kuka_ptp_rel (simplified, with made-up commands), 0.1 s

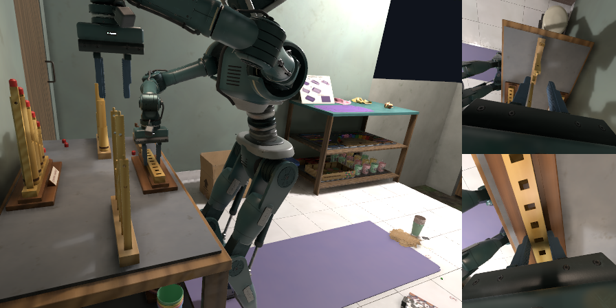R joints 69 16 -91 96 -110 85 -10, 397 1 59, -1 2 -100, 100 1 -1, 34. L joints 108 50 -88 68 -84 109 -71, 529 378 360, -1 -1 -100, 100 -1 -1, 34. Torso joints 429. Base. Camera 563 1011 456, -40 -85 -33, -91 40 8

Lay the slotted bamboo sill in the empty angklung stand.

R: PTP_REL {A1 -0.13, A2 -0.22, A3 -0.09, A4 -0.30, A5 -0.13, A6 -0.13, A7 -0.04}
R: GRIP(0.0)
